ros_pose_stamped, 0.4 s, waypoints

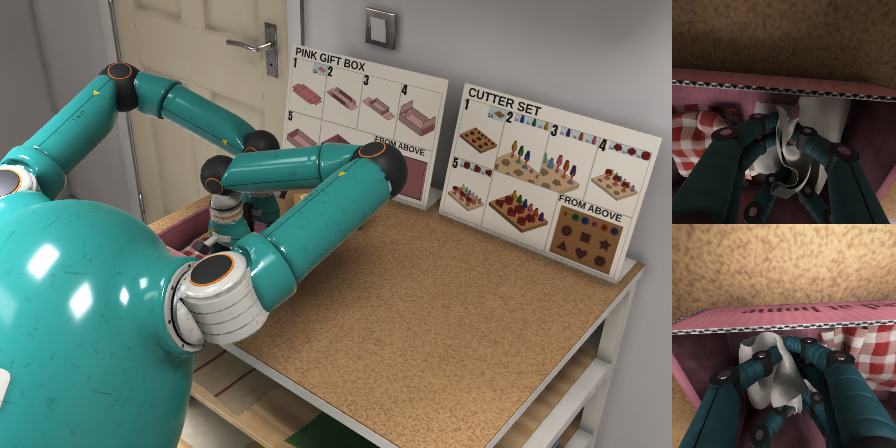R 375 -6 30, 11 2 -99, 6 100 3, 0, tips 0 -9 145, 12 7 146, -12 7 146. L 456 2 29, -6 3 -100, -5 -100 -3, 3, tips 0 11 146, 12 -9 146, -12 -9 147. Base. Camera -532 -822 897, 71 46 -53, 54 -84 0
right_pose: {position: {x: 0.3751, y: -0.0060, z: 0.0295}, orientation: {x: 0.028, y: 0.998, z: 0.013, w: 0.056}}
right_gripper: {position: 0.0000}
right_thumb: {thumb_x: 0.0000, thumb_y: -0.0092, thumb_z: 0.1449}
right_index: {index_x: 0.0115, index_y: 0.0073, index_z: 0.1462}
right_middle: {middle_x: -0.0115, middle_y: 0.0072, middle_z: 0.1465}
left_pose: {position: {x: 0.4556, y: 0.0021, z: 0.0287}, orientation: {x: -0.999, y: 0.025, z: 0.029, w: 0.016}}
left_gripper: {position: 0.0025}
left_thumb: {thumb_x: 0.0000, thumb_y: 0.0109, thumb_z: 0.1456}
left_index: {index_x: 0.0115, index_y: -0.0089, index_z: 0.1464}
left_middle: {middle_x: -0.0115, middle_y: -0.0085, middle_z: 0.1467}
base: {forward: 0.0000, left: 0.0000, turn_left: 0.000}

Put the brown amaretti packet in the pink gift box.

right_pose: {position: {x: 0.3757, y: 0.0037, z: 0.0320}, orientation: {x: 0.031, y: 0.996, z: 0.061, w: 0.057}}
right_gripper: {position: 0.0222}
right_thumb: {thumb_x: 0.0000, thumb_y: -0.0218, thumb_z: 0.1453}
right_index: {index_x: 0.0115, index_y: 0.0201, index_z: 0.1464}
right_middle: {middle_x: -0.0115, middle_y: 0.0202, middle_z: 0.1467}
left_pose: {position: {x: 0.4553, y: 0.0114, z: 0.0311}, orientation: {x: -0.997, y: 0.023, z: 0.028, w: 0.065}}
left_gripper: {position: 0.0223}
left_thumb: {thumb_x: 0.0000, thumb_y: 0.0216, thumb_z: 0.1454}
left_index: {index_x: 0.0115, index_y: -0.0207, index_z: 0.1461}
left_middle: {middle_x: -0.0115, middle_y: -0.0207, middle_z: 0.1463}
base: {forward: 0.0000, left: -0.0001, turn_left: 0.000}
